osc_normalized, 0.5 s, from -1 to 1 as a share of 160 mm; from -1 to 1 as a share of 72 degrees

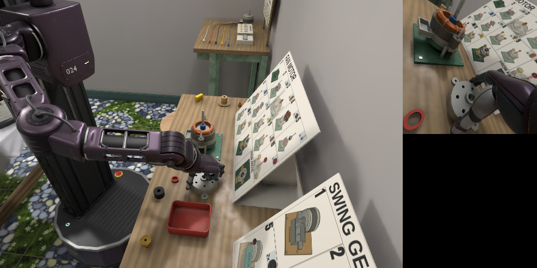R 615 -81 19, 0 0 -100, 52 86 0, 81, tips 13 -11 103, 20 89 104, 5 90 105, -8 34 55, -18 33 50. Base. Camera 825 -517 578, -35 69 -63, 89 45 0

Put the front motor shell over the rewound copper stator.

[0.000, 0.000, 0.000, 0.000, 0.000, 0.000, -0.44, 0.003, 0.164, 0.016, -0.006, -0.085, 0.017, 0.000, -0.084, 0.002, 0.000, 0.001, -0.013, -0.001, 0.000, -0.010, 0.000, 0.000, 0.000]
